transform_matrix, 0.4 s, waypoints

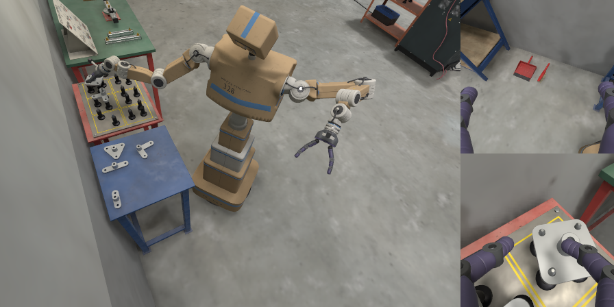R 256 -910 138, 19 -75 -63, -97 -25 1, 51, tips 0 -33 146, 0 34 147. L 368 454 369, 78 -7 -63, -15 -99 -8, 126, tips 0 75 146, 0 -74 147. Base. Camera 1045 257 1171, -56 -14 -82, -41 90 12
right matrix: 0.169 -0.967 0.191 0.256 -0.609 -0.254 -0.751 -0.910 0.775 0.011 -0.632 0.138; gripper: 0.051; thumb: 0.000 -0.033 0.146; index: 0.000 0.034 0.147
left matrix: 0.612 -0.154 0.776 0.368 -0.155 -0.985 -0.073 0.454 0.776 -0.075 -0.627 0.369; gripper: 0.126; thumb: 0.000 0.075 0.146; index: 0.000 -0.074 0.147
base: 0.000 0.000 0.000

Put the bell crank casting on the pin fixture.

right matrix: 0.432 -0.753 0.496 0.327 -0.486 -0.658 -0.575 -0.841 0.760 0.007 -0.650 0.138
left matrix: 0.610 -0.154 0.777 0.368 -0.154 -0.985 -0.075 0.453 0.777 -0.074 -0.625 0.369
